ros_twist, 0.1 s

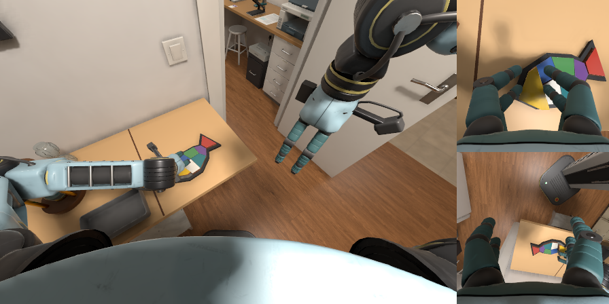R 317 -155 300, 0 0 -100, -78 63 0, 112, tips 19 -66 131, 19 66 131, -19 66 131, -19 -66 131. L 374 210 62, 51 21 -84, 60 -78 17, 32, tips 19 24 131, 19 -24 131, -19 -25 131, -19 26 131. Base. Camera 122 2 572, 52 1 -85, 3 -100 0

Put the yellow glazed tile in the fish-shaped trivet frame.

right_twist: {linear: {x: 0.000, y: 0.000, z: 0.000}, angular: {x: 0.00, y: 0.00, z: 0.00}}
right_gripper: {position: 0.112}
right_thumb: {thumb_x: 0.000, thumb_y: 0.000, thumb_z: 0.000}
right_index: {index_x: 0.000, index_y: 0.000, index_z: 0.000}
right_middle: {middle_x: 0.000, middle_y: 0.000, middle_z: 0.000}
right_ring: {ring_x: 0.000, ring_y: 0.000, ring_z: 0.000}
left_twist: {linear: {x: 0.000, y: 0.000, z: 0.000}, angular: {x: 0.00, y: 0.00, z: 0.00}}
left_gripper: {position: 0.033}
left_thumb: {thumb_x: 0.000, thumb_y: 0.000, thumb_z: 0.000}
left_index: {index_x: 0.000, index_y: 0.000, index_z: 0.000}
left_middle: {middle_x: 0.000, middle_y: 0.000, middle_z: 0.000}
left_ring: {ring_x: 0.000, ring_y: -0.013, ring_z: -0.002}
cmd_vel: {linear: {x: 0.000, y: 0.000}, angular: {z: 0.00}}
